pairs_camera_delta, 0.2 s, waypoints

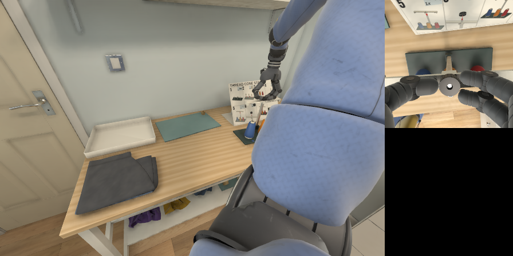R 429 -174 835, 1 83 55, 99 -9 13, 28, tips 0 -26 158, 15 24 160, -15 24 160. Base. Head -52 33. Camera 1325, 0 -83 -55

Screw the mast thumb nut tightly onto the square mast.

position x=+0 y=+0 z=-1 rotation rx=+0.0 ry=-1.6 rz=-1.0 grip=-1 thumb thumb_x=+0 thumb_y=+0 thumb_z=+0 index index_x=+0 index_y=+0 index_z=+0 middle middle_x=+0 middle_y=+0 middle_z=+0 | base forward=+0 left=+0 turn_left=+0.0 | head pan=+0.2 tilt=+0.0
